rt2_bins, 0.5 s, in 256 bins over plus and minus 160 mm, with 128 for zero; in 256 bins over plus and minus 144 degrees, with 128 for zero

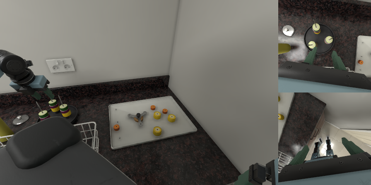R 261 -111 276, 18 0 -98, 0 -100 0, 110. L 212 685 211, 28 23 -93, 64 -77 0, 50. Base. Head 35 34. Camera 78 51 554, 68 47 -56, 57 -82 0

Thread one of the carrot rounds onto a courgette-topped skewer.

0 128 128 128 128 128 128 0 174 51 94 128 128 116 140 128 128 128 128 128
